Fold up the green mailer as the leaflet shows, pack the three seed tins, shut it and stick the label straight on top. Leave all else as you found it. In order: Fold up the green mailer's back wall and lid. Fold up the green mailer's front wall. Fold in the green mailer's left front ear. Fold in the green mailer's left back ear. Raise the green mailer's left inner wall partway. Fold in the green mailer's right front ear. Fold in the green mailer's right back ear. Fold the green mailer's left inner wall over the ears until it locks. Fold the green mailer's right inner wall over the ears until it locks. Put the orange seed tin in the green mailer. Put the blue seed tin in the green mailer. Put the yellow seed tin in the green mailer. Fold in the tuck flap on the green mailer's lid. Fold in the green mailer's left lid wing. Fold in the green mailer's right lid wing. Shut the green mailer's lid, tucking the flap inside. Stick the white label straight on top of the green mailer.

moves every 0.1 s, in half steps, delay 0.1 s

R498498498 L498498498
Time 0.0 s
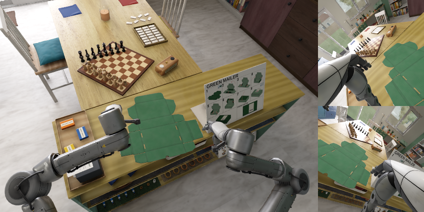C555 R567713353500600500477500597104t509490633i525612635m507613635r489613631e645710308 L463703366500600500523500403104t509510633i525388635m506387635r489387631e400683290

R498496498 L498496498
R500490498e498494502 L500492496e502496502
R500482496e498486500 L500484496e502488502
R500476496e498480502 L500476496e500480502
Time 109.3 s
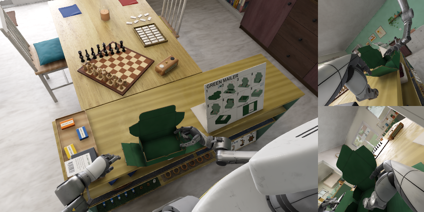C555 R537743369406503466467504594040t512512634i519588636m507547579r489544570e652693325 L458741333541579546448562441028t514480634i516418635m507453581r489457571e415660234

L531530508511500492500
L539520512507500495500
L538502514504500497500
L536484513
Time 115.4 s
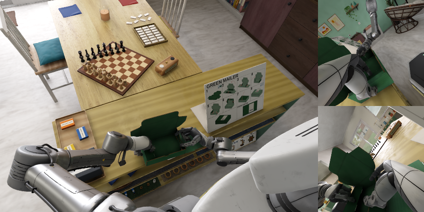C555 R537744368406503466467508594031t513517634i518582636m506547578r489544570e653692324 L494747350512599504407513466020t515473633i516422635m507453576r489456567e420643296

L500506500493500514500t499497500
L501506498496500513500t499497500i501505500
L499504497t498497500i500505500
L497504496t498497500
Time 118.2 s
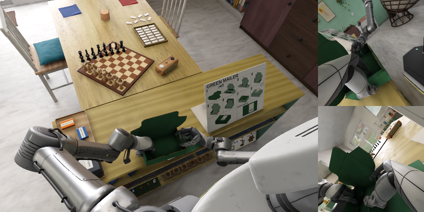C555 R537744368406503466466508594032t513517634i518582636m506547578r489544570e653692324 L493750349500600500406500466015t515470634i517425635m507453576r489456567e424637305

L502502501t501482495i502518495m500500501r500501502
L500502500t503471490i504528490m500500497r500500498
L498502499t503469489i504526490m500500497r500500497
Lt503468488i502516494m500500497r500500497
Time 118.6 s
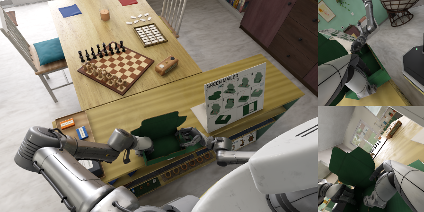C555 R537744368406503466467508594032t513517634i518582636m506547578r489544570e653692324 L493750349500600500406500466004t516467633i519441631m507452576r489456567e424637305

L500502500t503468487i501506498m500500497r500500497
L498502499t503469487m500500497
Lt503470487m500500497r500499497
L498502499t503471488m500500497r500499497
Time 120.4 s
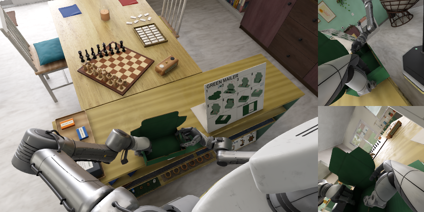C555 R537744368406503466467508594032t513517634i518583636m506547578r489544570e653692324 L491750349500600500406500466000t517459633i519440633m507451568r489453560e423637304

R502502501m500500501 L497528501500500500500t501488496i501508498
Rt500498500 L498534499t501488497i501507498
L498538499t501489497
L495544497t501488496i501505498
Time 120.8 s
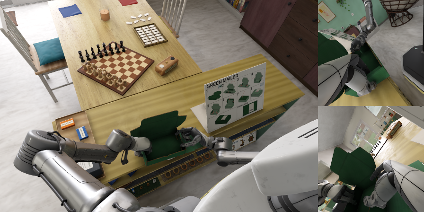C555 R538743368406503466467508594034t513516634i517585636m506547579r489544570e653692324 L491752349500600500406500467000t517461633i518441633m507450565r489453560e424639304

R499500502 L493546497t501487496i500504499
R499494502 Lt501487496i500503499
R497488501 L491542496t501486496
R497482501 Lt501486496i500502499
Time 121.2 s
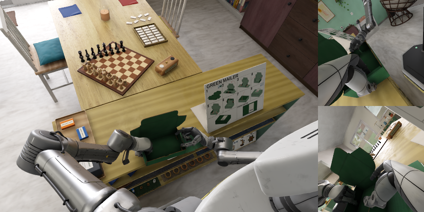C555 R538743368406503466467508594034t513516634i517585636m506547579r489544570e654692324 L492753349499600501406499467001t516464633i518443632m507451563r489453560e424639305

R497480501 L491538496t501486496
R497482501 L493526497t501486496
R497480501 L495514497t501487496
R499480502t500499500m500500501r500500501 L496502498t501487496
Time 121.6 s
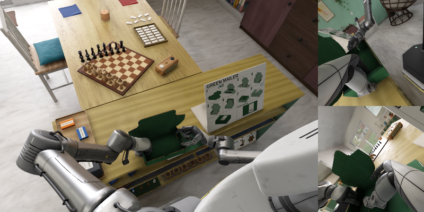C555 R538739368406504466467508594036t513515634i517586635m506547579r489544570e656691323 L491753349499600501406499467000t516463633i518442632m507452562r489453560e424639304

R500482500i500501500 L499494497t501488496
R499488497 Lt501488497
L501498498t501488497i501506498
R502498496 Lt501488497
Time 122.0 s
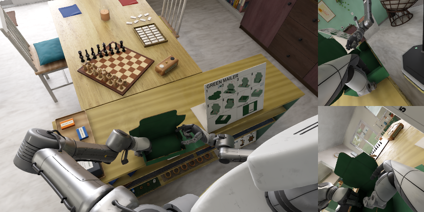C555 R537736368406504466467508594037t513514634i517587635m506547580r489544571e657690323 L491752349499600500406500467000t517462633i518440633m507450565r489453560e423638304

Lt501488497i501508498
Lt501488496
Lt501488496i502509497
R501502498 L499500497t501487496i502510497
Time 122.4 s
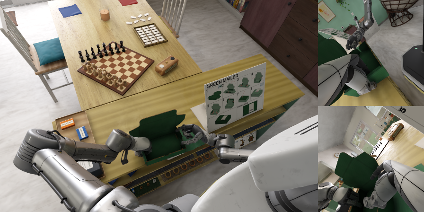C555 R538736368406503466467508594037t513514634i517588635m506547580r489544571e658690322 L491752349500600500406500466000t517461634i518440634m507450566r489453560e423638304

Lt501487496
Lt501487496
Lt501486495i501509496
Lt501486495
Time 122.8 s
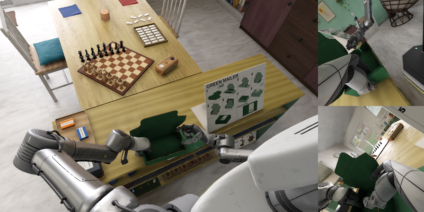C555 R538736368406503466467508594037t513514634i517588635m506547580r489544571e657690323 L491752349500600500406500466000t517462634i518441634m507450566r489453560e423638304

Rt500499500i500501500 Lt501487496i501508497
R514496502505496494500t499495500i499505500 Lt500494499i500504499m500500501
R532490511512492488500t499492500i500508500 L499500497t500501500i501500500
R545486517516488485500t499492500i500508500
R547486518519488484500 L498498499t500501500i500499500
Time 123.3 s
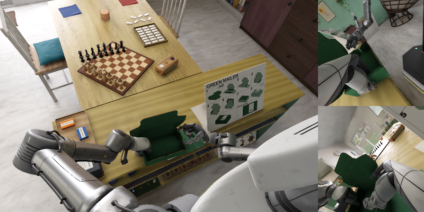C555 R541735369407509464464506593043t512510634i516592636m506547580r489544571e660687325 L491752349500600500406500467001t516462635i518440634m507450566r489453560e423638304

R547486518519488484500 L496498498
R548486516519488484500 L496496498t500502500i499497500
R540490510519486483500 L499484497t499506499i499494500m500501502r500501502
R530496503523484480500 L501466498t499509500i499489501m500503505r500502506
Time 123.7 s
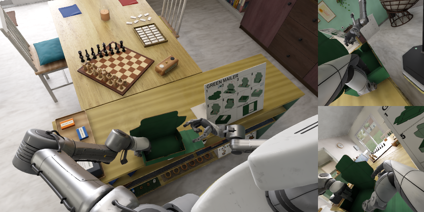C555 R551733373412524458457499590050t511505634i516597635m506547580r489544571e668677332 L490751349500600500406500466003t516464635i518438634m507450567r489453560e423638303

R523500498526484479500 L499456497t498511500i499486501m500502509r500503507
R522502495524484478500 L498454499t498511500i499486501m500501505r500502507
R522502495524482478500 L504458500t498511499i499487500m500500508r500501505
R521502497526482479500 L510462503t498511499i499488500r500500504
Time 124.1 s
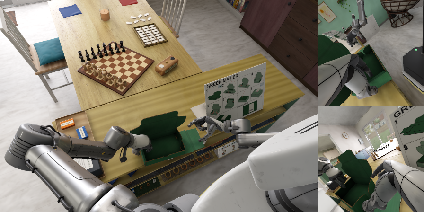C555 R557734373422544455446491584051t511505634i516597635m506547580r489544571e673669338 L490744349500600500406500466021t514475634i517424635m507453574r489456567e421631304

R520502494526484479500 L523474509500498500500t498511500i500488500r500500502
R520500494524484478500 L539486512501494498500t498511500i500488500
R521502492524482478500 L548494516501494498500t498510500i500490500
R520502494524482478500 L552496516501494498500i500495500
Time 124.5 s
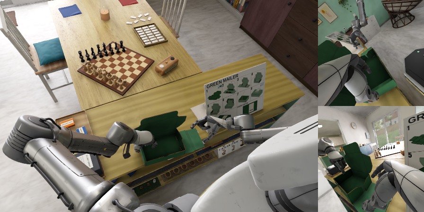C555 R562736373436564456435486575051t511505634i516597635m506547580r489544571e676662342 L495738351501600500406501465042t512489634i516409635m507453580r489456571e422627307

R520502494524484478500 L544502519503494499500
R520502494526484479500 L536512517504494500500t500501500
R520506492527484480500 L526524515506494501500
R520510492527484482500 L517532515508496502500
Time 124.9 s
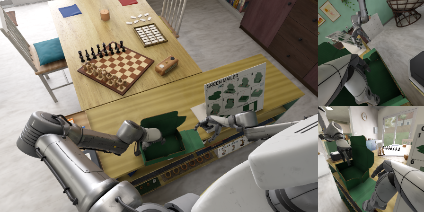C555 R567737372453580462424485564051t511505634i516597635m506547580r489544571e677655347 L504739355501600501408501461051t511495634i516403635m507453580r489456571e427630312

R519514489528484487500 L511534514508498502500
R519518487531484491500 L503534512
R518522486532484493500 L498534508506500501500
R518524486534484494500 L497532507
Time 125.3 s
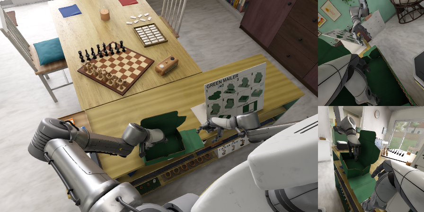C555 R572741371465591476416481551051t511505634i516597635m506547580r489544571e679654345 L507746359500600505409502459051t511495634i516403635m507453580r489456571e430638312

R518524486534484494500 L495530506504500502500
R519524487532484493500 L496526505504500502500
R519524487531486495500 L498522504
R522524486531486499500 L497520501
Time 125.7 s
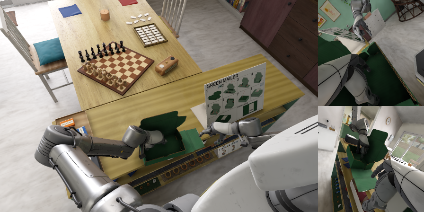C555 R576746370471595492410475537051t511505634i516597635m506547580r489544571e681659336 L506752361499600508409502459051t511495634i516403635m507453580r489456571e431645310

R528526483524492509500 L499516497500500500500
R543530481516500523500 L497520496498500499500
R551532478511504532500 L496522498492500494500
R550532479509506531500 L494524499485500490500t500498501
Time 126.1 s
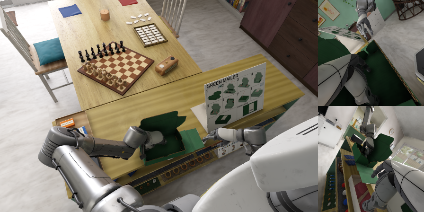C555 R581751368467594509409466525051t511505634i516597635m506547580r489544571e683668318 L507755361498600508409501459052t511496633i516404635m507453580r489456571e433646311

R536524486507504523500 L494524499483500490500t500497501
R516514494503502512500 Li501499500
R505504498502502505500 L495524496496500494500
hold
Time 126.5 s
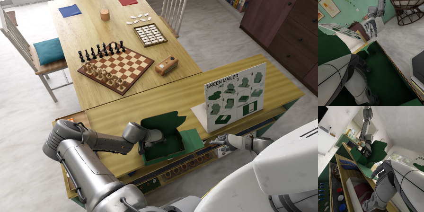C555 R590756364449585515418447524051t511505634i516597635m506547580r489544571e680675302 L506755362502600498409501459052t511496634i516404635m507453580r489456571e436644315

Lt501496501
hold
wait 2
R496498500
R495496502 Lt501495501i501499501
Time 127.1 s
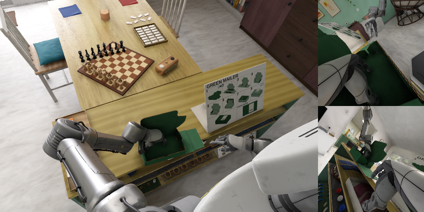C555 R590757364449585516419447524051t511505634i516597635m506547580r489544571e680676301 L506755362502600497409500459052t511496634i516403635m507453580r489456571e436643315

Lt501495500
hold
Lt500497500i500502500
Lt500494501i500507500m500500499r500500499
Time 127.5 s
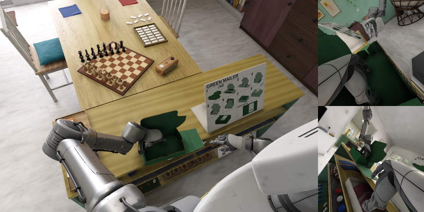C555 R590756364449585516419447524051t511505634i516597635m506547580r489544571e680676301 L506755362502600497409501459051t511496634i516403636m507453580r489456571e436644315

R496498500t500502500i500498500 Lt500493501i500508500m500500496r500500497
R483492503499500497500t501504500i500495500 Lt500494501i500505500
R471486506 Lt500494500i500503500m500500497r500500497
R464484510497502496500t501504500i500495500 Lt500495500m500500497r500499497
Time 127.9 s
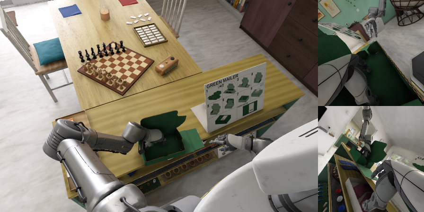C555 R589756365450585516419447525048t511507634i516595635m506547580r489544571e680676302 L507755362502600497409501459052t511497634i516405635m507453576r489456568e436644315

R464484510498502495500t501504500i500495500 Li500502500m500500499r500499498
R464484510500502496500t501504500i500495500 Lt500496501i500501501r499500500
R465484508499502497500t501504500i500495500 Lm500500502r500501502
R465484508499502497500i500495500 Lt500497501m500500502
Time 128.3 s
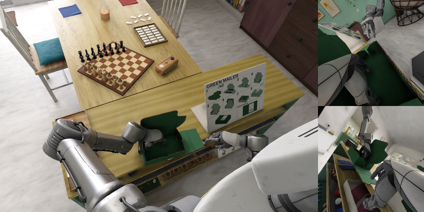C555 R582753367452587515417450526040t512512634i516588635m506547580r489544571e679676305 L506755362502600497409501459052t511496633i516403635m507453575r489455566e436644315

R465484508499502497500t501503500i500495500 Lm500500503r500500502
R465484508499502497500i500495500 Lt500495501i500503500r500500501
R466484510500502496500i500495500 Lt501492501i501505500m500500499r500500499
R465484508500502496500t501502500i500495500 Lt501491500i501506500m500500497r500499497
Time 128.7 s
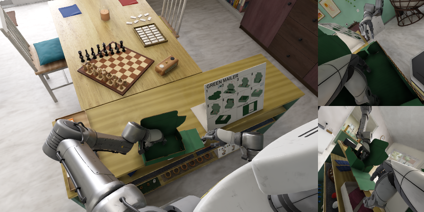C555 R575750368454588515417452528034t513515634i516583636m506547580r489544571e677677309 L506755362502600497409501459052t511497634i516404636m507453577r489456568e436644315

R465484508497502496500t501503500i500495500 Lt501491500r500500497
R465484508t501504500i500495500 Lt500493500i500504500m500500497r500499497
R465484508499502497500t501504500i500495500 Lt500494501
R465484508500502496500t501504500i500495500 Lt500495501i500503501m500500499r500499500
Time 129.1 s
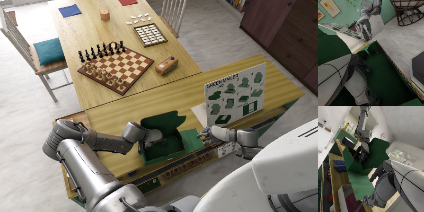C555 R568747370457589515416454529028t513518634i517577636m507547580r489544571e676677315 L506755362502600497409501459052t511496633i516404635m507453574r489456565e436644315

R464484510500502496500t501504501i500495500 Lt500496501i500502501m500500501r500500502
R466486510t501504501i500495500 Lm500500502r500501503
R465484508499502497500t501504500i500495500 Lm500500503
R465484508498502495500t501506500i500494500 Lt500494501i500503500
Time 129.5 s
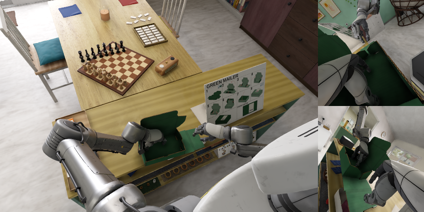C555 R561744372459590515415456531020t514523634i517571636m507547580r489544571e673678321 L506755362502600497409501459052t511497634i516404636m507453574r489455566e436644315

R467484509t501506500i500494500 Lt501493501i501505500m499500500
R467484509499500497500t501505500i500494500 Lm500500498r500499498
R465486508499502497500t501505500i500494500 Lm500500497
R465486508498502495500t501505500i501494500 Lt500494500i500503500
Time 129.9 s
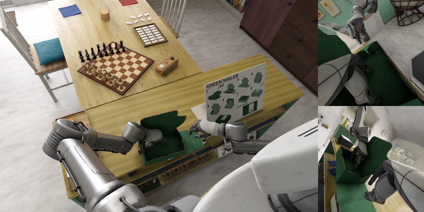C555 R554741374462591515415459532010t515529634i517564636m507547580r489544571e670677328 L506755362502600497409501459052t511497634i516404635m507453575r489456567e436644315

R465484508t501505500i501494500e480494546 Lt500495500
R464484510499502497500t501505500i501494499 Lt500496500i500502500m500500501r500501501
R470486508499502497500t501505500 Lm500500502r500501502
R480492504t501505500 Lt500497501i500501501m500500503
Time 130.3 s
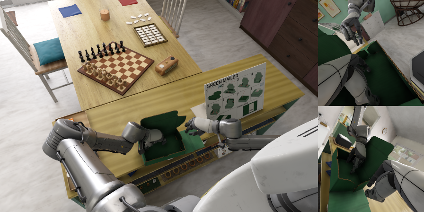C555 R547738376464592514414461534001t516535634i518557636m507547580r489544571e666677336 L506755362502600497409501459052t511496633i516404635m507453573r489455566e436644315

R493496501t501505500 Lm500500503r500500502
Rt501505500 Lr500500502
Rt501505500 Lm500500502
Rt501505500 Lt500495501i500502500
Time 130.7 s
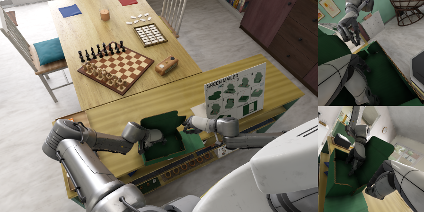C555 R545737377465593514414462534000t517540635i518555635m507547580r489544571e665677339 L506755362502600497409501459052t511496634i516404636m507453577r489456568e436644315

Rt500505498i500497499 Lt501493500i501505500m500500499r500500499
Rt501513495i502488495m500500497r500500497 Lt501492500i501506500m500500497r500500497
Rt501504498i501495499 Lt501493500i501505500
Rt500504499m500500496r500500497 Lt500494501i500504501m500500497r500499497
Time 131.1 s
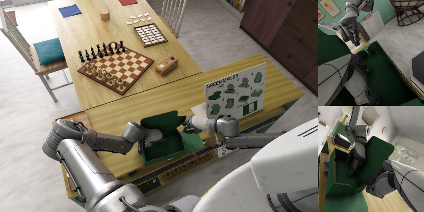C555 R545737377465593514414462534000t517544634i518555635m507547579r489544570e665677339 L506755362502600497409501459052t511496633i516404635m507453576r489456567e436644315

Rm500500497r500500497 Lt500495501i500503501r500499499
R500502500t501504499m500500497 Lt500496501m500499500
Rm500500497r500501498 Li500502500m500500502r500501502
R498514499 Lt500495501i500503500
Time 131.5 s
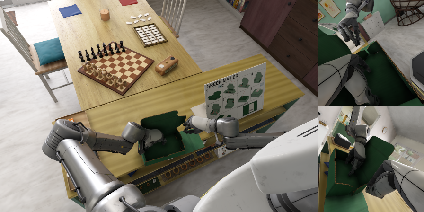C555 R545737377465593514414462534000t517542635i518555636m507548575r489544566e665677339 L506755362502600497409501459052t511497633i516404636m507453574r489455565e436644315

R497530501 Lt501493501i501505500m500500501r500500501
R497542501 Li500504500m500500499r500500499
R497544501 Lt500494500i500503500
R498544499 Lt500495500i500502500
